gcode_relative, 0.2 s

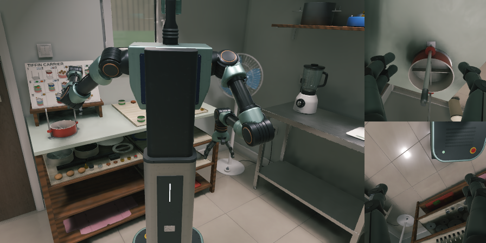R 161 -268 794, 0 0 -100, 0 100 0, 126, tips 0 -75 146, 12 74 147, -12 74 147. L 500 575 930, 0 15 -99, -71 -70 -11, 107, tips 0 66 146, 12 -58 147, -12 -57 147. Base. Camera -993 22 1465, 92 -7 -38, -6 -100 3

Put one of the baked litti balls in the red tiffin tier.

T1 G91 G1 X0.4 Y-0.2 Z-0.1
T2 G91 G1 X6.2 Y-4.8 Z1.7 A1.0 B-0.7 C3.5 S86.8
T2 M100 (thumb) 0.0 -4.1 0.1
T2 M100 (index) 0.0 7.8 -0.4
T2 M100 (middle) 0.0 7.1 -0.1
